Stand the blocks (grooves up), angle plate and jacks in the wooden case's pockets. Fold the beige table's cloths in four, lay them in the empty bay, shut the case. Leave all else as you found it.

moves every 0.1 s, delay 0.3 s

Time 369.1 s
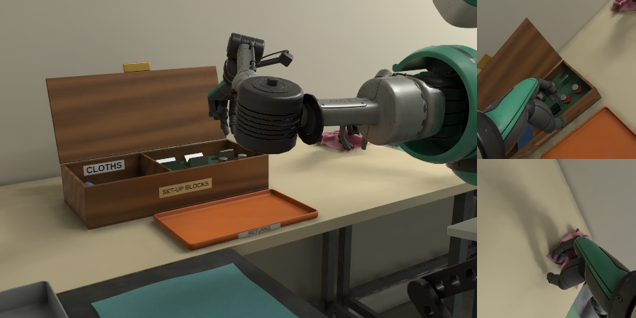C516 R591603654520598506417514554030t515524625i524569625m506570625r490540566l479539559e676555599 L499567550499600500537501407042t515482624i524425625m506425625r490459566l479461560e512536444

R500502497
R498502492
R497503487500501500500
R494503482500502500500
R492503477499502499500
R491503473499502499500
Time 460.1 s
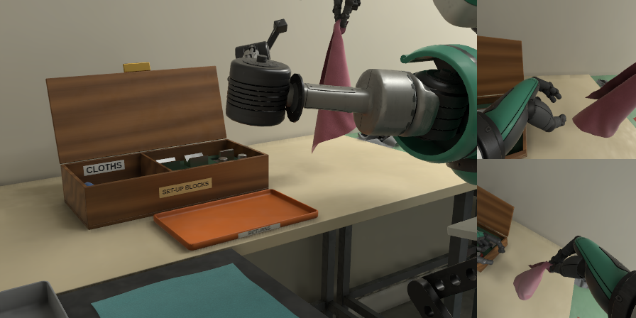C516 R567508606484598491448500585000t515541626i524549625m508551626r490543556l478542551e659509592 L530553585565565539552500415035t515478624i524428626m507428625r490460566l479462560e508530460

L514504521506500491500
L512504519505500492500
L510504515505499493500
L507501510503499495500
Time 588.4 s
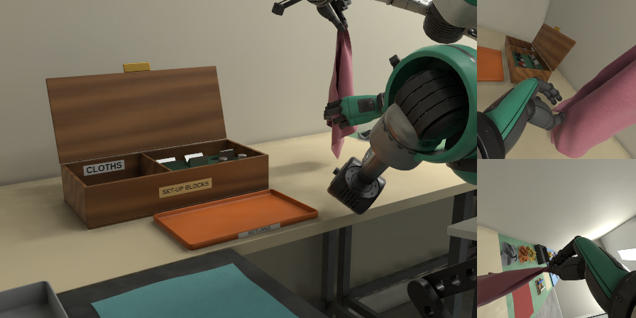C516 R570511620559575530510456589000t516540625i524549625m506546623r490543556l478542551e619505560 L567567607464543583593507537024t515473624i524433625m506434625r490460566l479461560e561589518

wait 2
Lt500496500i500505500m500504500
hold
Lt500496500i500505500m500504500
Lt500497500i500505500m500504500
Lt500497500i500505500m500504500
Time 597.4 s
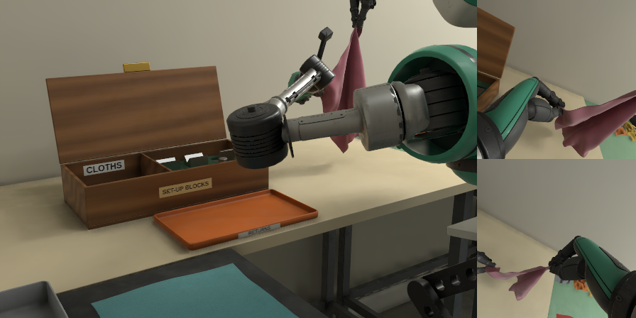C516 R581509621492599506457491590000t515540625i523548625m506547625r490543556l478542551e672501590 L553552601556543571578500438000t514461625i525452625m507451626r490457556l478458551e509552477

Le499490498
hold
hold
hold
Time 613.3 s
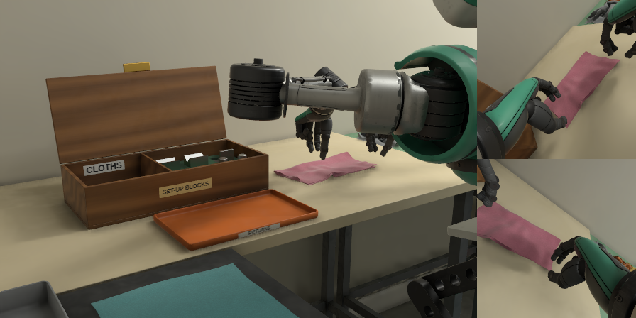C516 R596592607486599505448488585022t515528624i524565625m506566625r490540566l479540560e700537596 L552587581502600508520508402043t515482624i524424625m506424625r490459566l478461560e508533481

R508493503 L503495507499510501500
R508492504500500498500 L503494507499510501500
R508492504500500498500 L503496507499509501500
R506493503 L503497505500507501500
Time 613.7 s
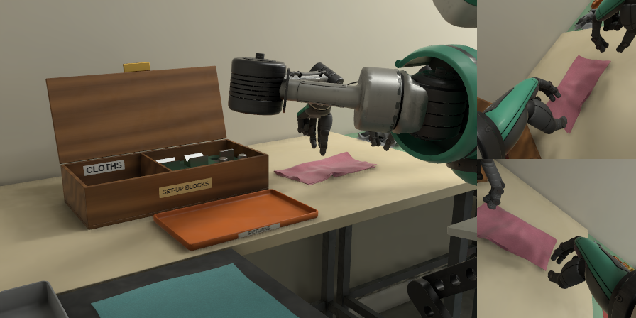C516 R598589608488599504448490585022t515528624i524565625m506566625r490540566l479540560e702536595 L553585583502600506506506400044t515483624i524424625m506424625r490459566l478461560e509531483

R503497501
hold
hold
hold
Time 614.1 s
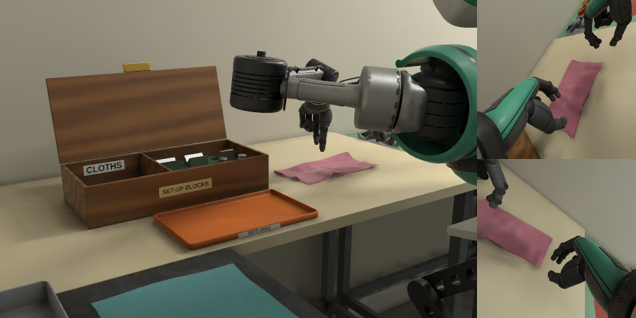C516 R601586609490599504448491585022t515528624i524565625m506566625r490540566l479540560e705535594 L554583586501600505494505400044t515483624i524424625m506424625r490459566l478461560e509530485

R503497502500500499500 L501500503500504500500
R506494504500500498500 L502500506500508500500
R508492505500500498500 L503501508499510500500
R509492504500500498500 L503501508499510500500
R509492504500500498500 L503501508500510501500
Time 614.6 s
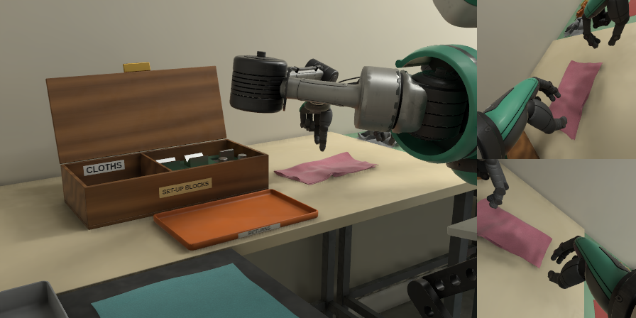C516 R601586609490599504448491585022t515528624i524565625m506566625r490540566l479540560e705535594 L554583586501600505491505401044t515483624i524424625m506424625r490459566l478461560e509531485

R508492503500500498500 L503501508501510501500
R508492504500500498500 L503502508500510500500
R508493504 L502502508500510500500
R508494506500500499500 L503502508499510500500e503500510
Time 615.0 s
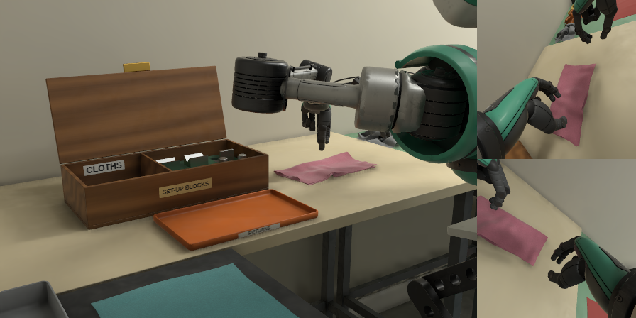C516 R605582611493600504448493585022t515528624i524565625m506566625r490540566l479540560e707534593 L556584590501600504477504403044t515483624i524424625m506424625r490459566l478461560e510531489

R508494506500500499500 L503501508499510500500
R508495506 L503501508500509500500
R508495507499500499500 L503501508500509501500
R508496507 L502502507500510501500
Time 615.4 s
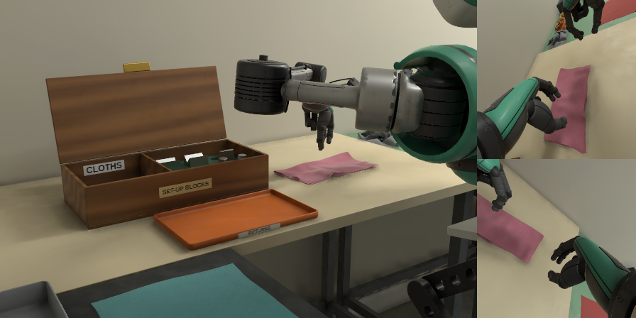C516 R608580613495600504448494585022t515528624i524565625m506566625r490540566l479540560e710533591 L557585593501600503464503407044t515483624i524424625m506424625r490459566l478461560e511532492

R508496508499500499500 L503502507500510500500
R508497508e506497496 L503502508500510500500
R508497508 L503502508499510500500
R509497507499500500500 L502501508499510501500
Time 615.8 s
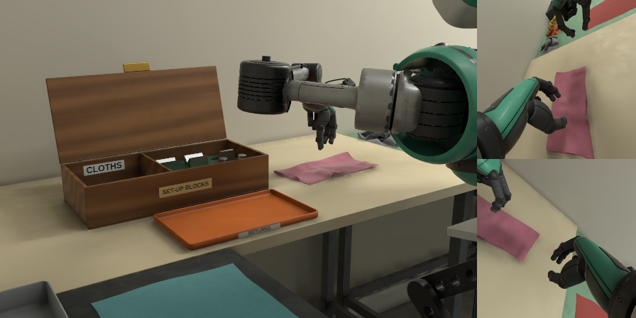C516 R612578616496600503448495585022t515528624i524565625m506566625r490540566l479540560e712533590 L558585596501600502451502413044t515483624i524424625m506424625r490459566l478461560e513534497

R509498507499500499500 L503502507500509501500
R508497507 L504501508500509500500
R508496508499500499500 L503501508500510500500
R508496508 L503502508499510500500
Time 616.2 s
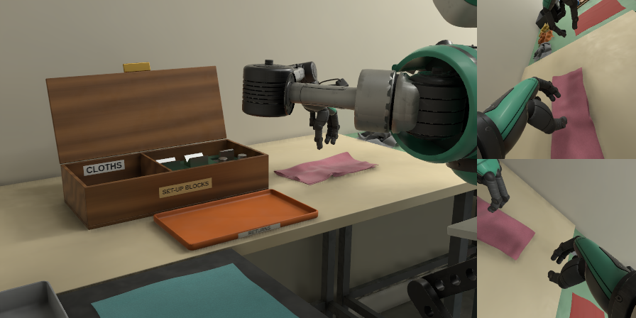C516 R615577619497600503447496585022t515528624i524565625m506566625r490540566l479540560e715533588 L559586599501600501440501420044t515483624i524424625m506424625r490459566l478461560e515536501

R509496508 L503502507500510501500
R509497508 L503502507500510501500
R508497508499501500500 L503501507500510500500
R506497506 L503501506499508500500
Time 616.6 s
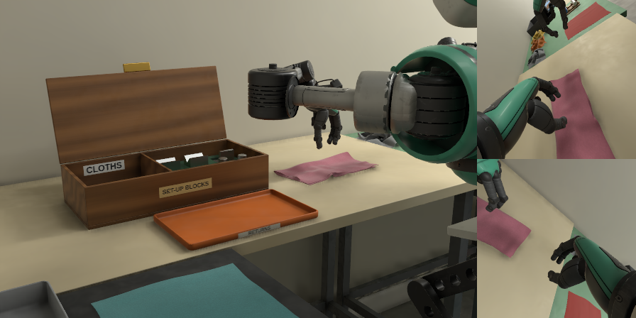C516 R618576622498600501447498585022t515528624i524565625m506566625r490540566l479540560e717533587 L560587602501600500429501429044t515483624i524424625m506424625r490459566l478461560e517538506

R505497505499500499500 L502501505500506500500e506499509
R504498503 L502500504500504500500
R503499502 L500500502500503500500
hold
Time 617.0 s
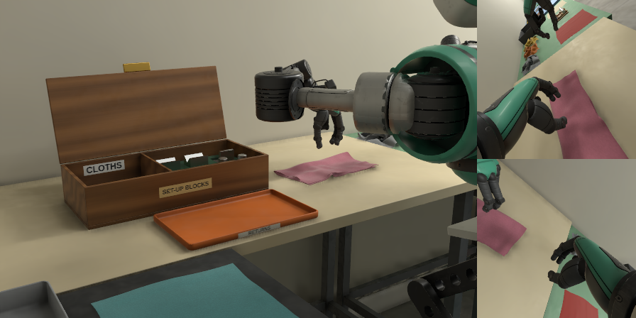C516 R621575625498600500448499585022t515528624i524565625m506566625r490540566l479540560e719533585 L561588605500600500421500439044t515483624i524424625m506424625r490459566l478461560e521540512

L500500500
hold
hold
hold
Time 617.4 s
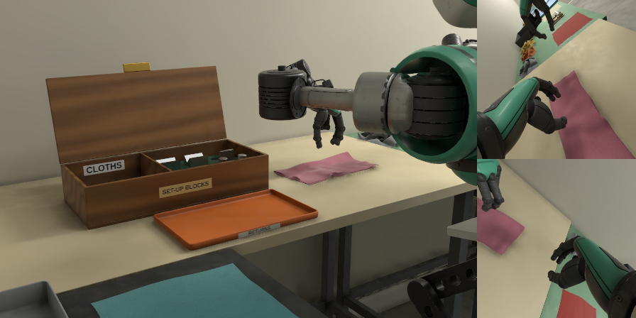C516 R623574626499600500448500585022t515528624i524565625m506566625r490540566l479540560e719533585 L562588606500600499418500443044t515483624i524424625m506424625r490459566l478461560e522540514

L500503499
L501507499
L501515498
L502521497501500499500
L501526496
L502525496
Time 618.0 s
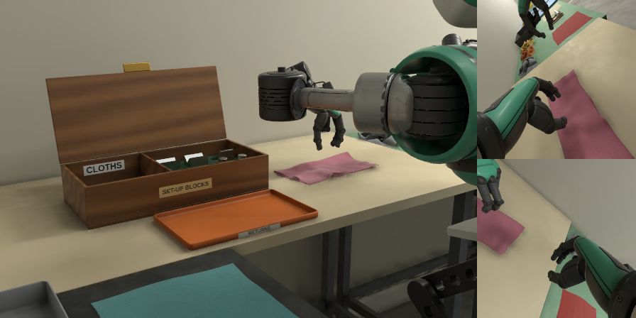C516 R623574626499600500448500585022t515528624i524565625m506566625r490540566l479540560e719533585 L562590606500600499418500443044t515483624i524424625m506424625r490459566l478461560e522540513

L501519497
L501511498
L500505499
hold
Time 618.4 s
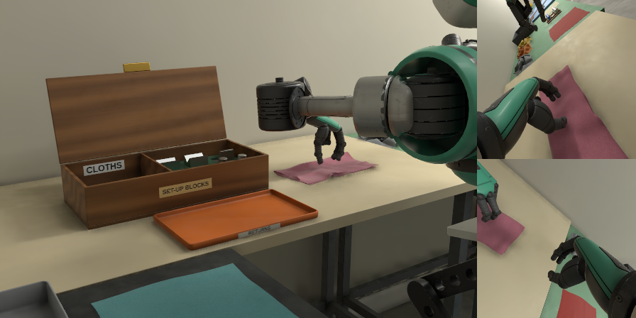C516 R622574626499600500448500585022t515528624i524565625m506566625r490540566l479540560e719533585 L563600605501600500418501443044t515483624i524424625m506424625r490459566l478461560e522545512

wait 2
L500500500
L500501500
L500502500
L501503500
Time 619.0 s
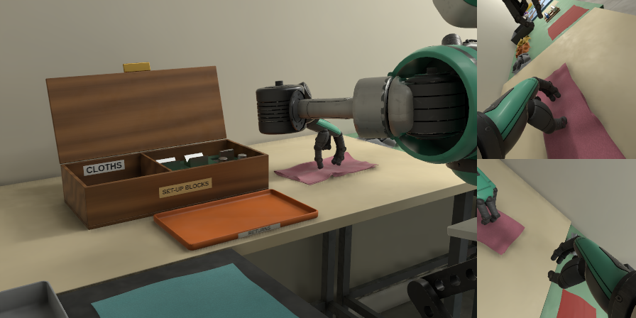C516 R623574626499600500448500585022t515528624i524565625m506566625r490540566l479540560e719533585 L563602604501600500418501443044t515483624i524424625m506424625r490459566l478461560e522547512

L501503500
L500503500
L500503500
L500503500
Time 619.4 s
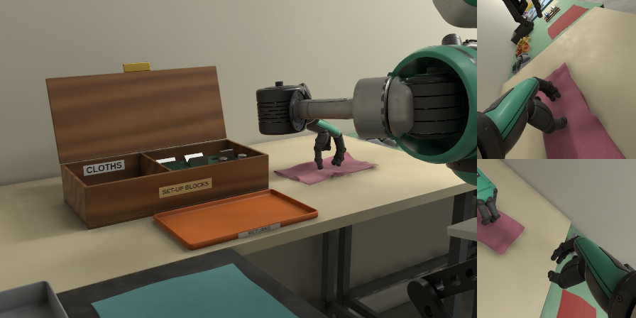C516 R623574626499600500448500585022t515528624i524565625m506566625r490540566l479540560e719533585 L563603605502600500418501443044t515483624i524424625m506424625r490459566l478461560e522547512

L500503499
L500503499
Lt500499500i500501500
L500503500t500491499i499504499m500504499r500500499l501500499
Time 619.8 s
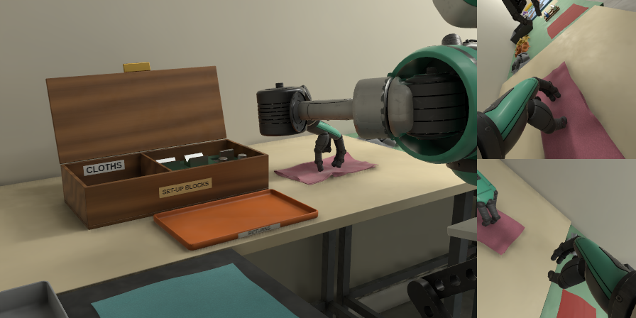C516 R623574626499600500448500585022t515528624i524565625m506566625r490540566l479540560e719533585 L563604605502600500418501443044t515483624i524424625m506424625r490459566l478461560e522548512

Lt501484498i499508499m500508498r500500497l501500497
Lt502479496i499510499m500509498
L500503500t502483496i499509499m500508498r500500497l501500497
Lt501488497i500508499m500507499r500500497l501500498
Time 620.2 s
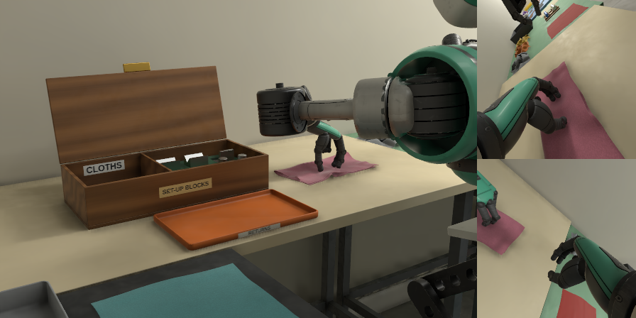C516 R623574626499600500448500585022t515528624i524565625m506566625r490540566l479540560e719533585 L563604605501600500418501443042t515482624i524425625m506424625r490459566l479461559e522548512

L499503499t500493499i500506499m500506500l501500498
L499503499500500500500t500495499i500505499m500505499r500500497l500500498
Lt500498500i500504500m500504500l500500498
Lt499502501i500502500m500502501r500499497l500500498
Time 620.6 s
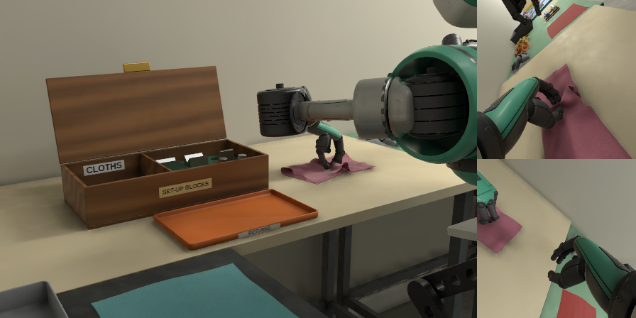C516 R623574626499600500448500585022t515528624i524565625m506566625r490540566l479540560e719533585 L563604605502600501418502443011t517461620i523436624m506435622r490459562l479461556e522548512

Lt500497500i500504500m500504500l500499498
Lt500497500r500499498
Lt500498500m500502500r500499498
Lt499501501i500502500m500501501l500499499
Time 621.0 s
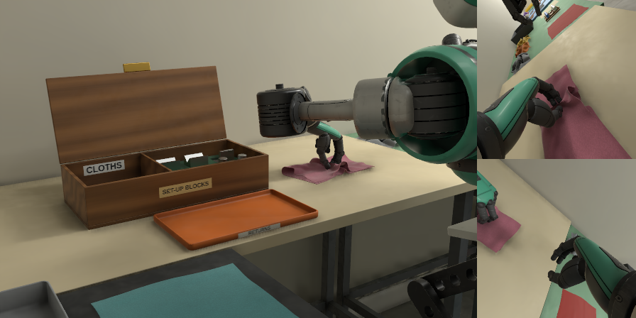C516 R623574626499600500448500585022t515528624i524565625m506566625r490540566l479540560e719533585 L563604605502600501418502443006t517459621i523439624m506439623r490459559l479461553e522548512

L499504499t499503501i500501500m500500501r499499499
Lt499504501i500500501r499499500l500499500
Lt500503501m500499501r500500502l500500502
Lt500503501r500501503l501501503
Li500499500r500501504l501501503
Lt500502501r500501503l501501503
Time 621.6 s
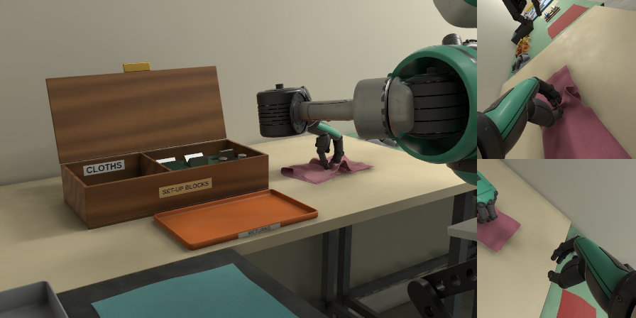C516 R623574626499600500448500585022t515528624i524565625m506566625r490540566l479540560e719533585 L563604605502600501418502443007t516462622i523440624m506440623r490458556l478459551e522548512

Lr500501503
Lt500502501l500500502
L499502499i500499501m500498501r500500502l500500502
L499499499t500503501
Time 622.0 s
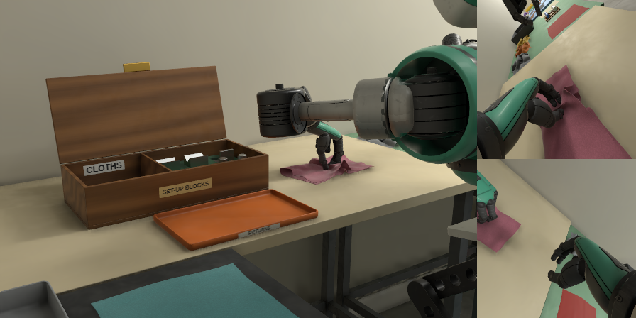C516 R623574626499600500448500585022t515528624i524565625m506566625r490540566l479540560e719533585 L563604605502600501418502443010t515465623i523440625m506440624r490459561l479460555e522548512

L498496499r500500501
L499494499t500501500m500500501r500500501
L500494499
Lt500502500i500499500m500499500r500500502l500500502
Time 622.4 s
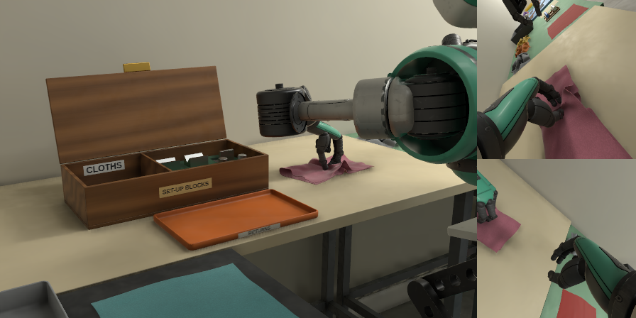C516 R623574626499600500448500585022t515528624i524565625m506566625r490540566l479540560e719533585 L563604605502600501418502443012t515466624i523439625m506439625r490459563l479460557e522548512

Lt500504501i500497500m500497500
hold
Lr500500501l500501501
L500500500t500501500
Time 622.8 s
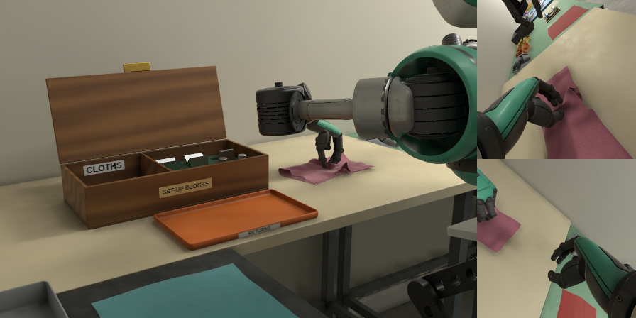C516 R623574626499600500448500585022t515528624i524565625m506566625r490540566l479540560e719533585 L563602604502600501418502443014t515467624i523438625m506438625r490459565l478460559e521548512

Lt500502500i500498500m500499500
Lt500507500i500493500m500493500
L500499500t500513500i500488500m500488500
Li500489500m500489500
L500499500501500500500m500493500
hold
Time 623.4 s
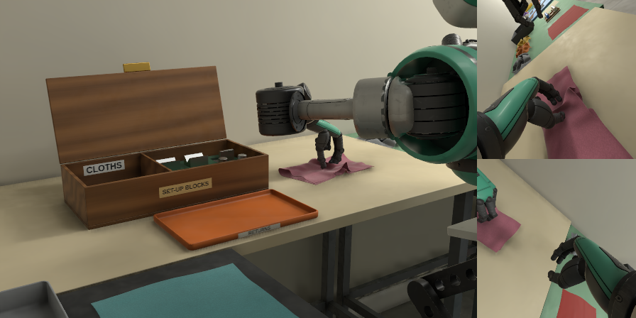C516 R623574626499600500448500585022t515528624i524565625m506566625r490540566l479540560e719533585 L563602604502600501418502443024t515472625i523434626m506434625r490459566l478461560e521548512

hold
hold
hold
hold
